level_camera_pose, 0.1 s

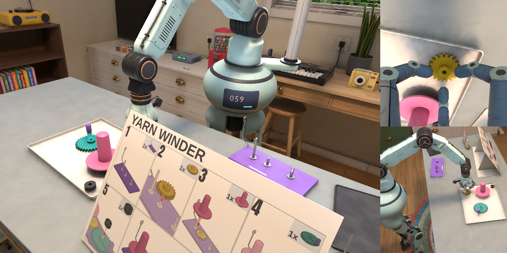R -129 476 754, 0 100 0, 53 0 -85, 39, tips 0 -28 133, 24 14 133, -24 14 133. Base. Camera 515, 2 47 88, 100 -4 0
R468619438500600500553500415039t500500500i500500500m500500500 B500500500

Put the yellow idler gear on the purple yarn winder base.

R468623438500600499553500415039i501500500m499500500
